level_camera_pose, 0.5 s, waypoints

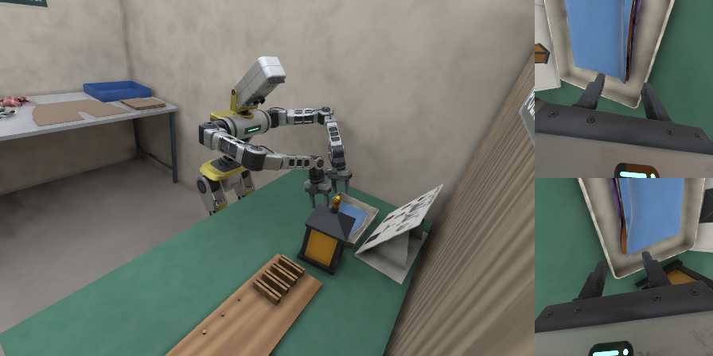R 330 686 982, 28 94 -21, 74 -35 -58, 56. L 468 688 1139, 28 93 -22, -70 36 62, 58. Base. Camera 1596, 6 50 86, 99 -13 0
R582671495528594479574465442056 L617672535528593478430536562058 B500500500

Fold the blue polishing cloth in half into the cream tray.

R568668496529593478573464443110 L616671529529593477454534582076
